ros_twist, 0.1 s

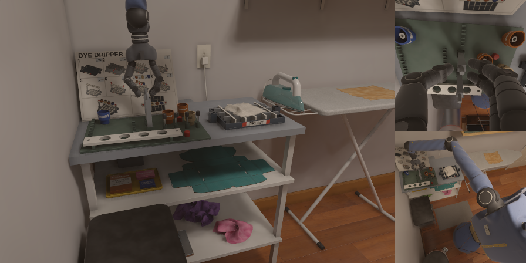R 435 -1038 143, -2 1 -100, -99 12 2, 28, tips 0 -26 176, 15 25 178, -15 25 177. Base. Camera 619 -34 402, -34 -86 -39, -93 37 0

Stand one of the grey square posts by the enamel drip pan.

twist: {linear: {x: 0.000, y: -0.001, z: -0.048}, angular: {x: 0.01, y: 0.01, z: -0.03}}
gripper: {position: 0.022}
thumb: {thumb_x: 0.000, thumb_y: 0.011, thumb_z: 0.004}
index: {index_x: 0.000, index_y: 0.000, index_z: 0.000}
middle: {middle_x: 0.000, middle_y: -0.010, middle_z: 0.005}
cmd_vel: {linear: {x: 0.000, y: 0.000}, angular: {z: 0.00}}
